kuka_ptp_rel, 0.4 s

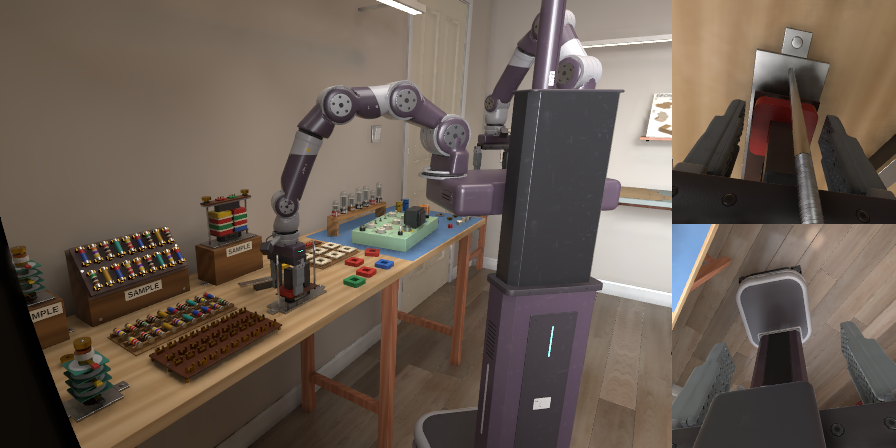R joints -17 6 16 124 0 34 17, 334 -101 303, 0 0 -100, 0 -100 0, 94. L joints 95 57 24 76 1 22 -141, 20 618 53, 1 0 -100, 71 71 0, 64. Torso joints 818. Base. Camera -1019 647 498, 96 -15 -26, -15 -99 0

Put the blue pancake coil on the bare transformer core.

L: PTP_REL {A1 0.03, A2 -10.93, A3 -0.82, A4 6.78, A5 -0.15, A6 4.96, A7 0.13}
